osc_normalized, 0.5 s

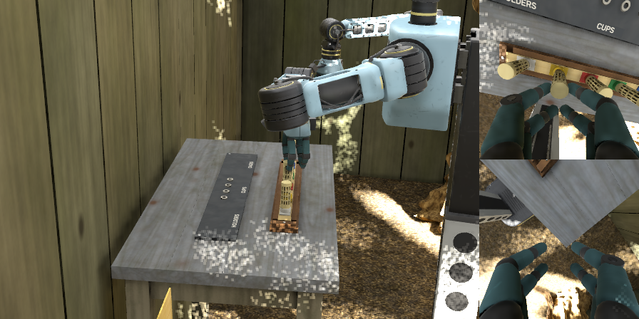R 339 -382 179, 0 0 -100, 86 -50 0, 34, tips 18 -25 131, 19 25 131, -19 25 131, -19 -26 131. L 331 87 124, 0 -1 -100, 43 -90 1, 19, tips 19 18 130, 19 -17 131, -19 -9 128, -19 9 128. Base. Camera -30 1675 734, 29 -89 -35, -95 -31 1

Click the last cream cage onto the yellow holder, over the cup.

[0.000, 0.000, 0.000, 0.000, 0.000, 0.000, 0.37, 0.000, 0.000, 0.000, 0.000, 0.000, 0.000, 0.000, 0.000, 0.000, 0.000, 0.000, 0.000, -0.004, 0.004, -0.044, 0.014, 0.006, -0.003, 0.92, 0.000, 0.000, 0.000, 0.000, 0.000, 0.000, 0.000, 0.000, 0.000, 0.000, 0.000, 0.000, 0.000, 0.000, 0.000]
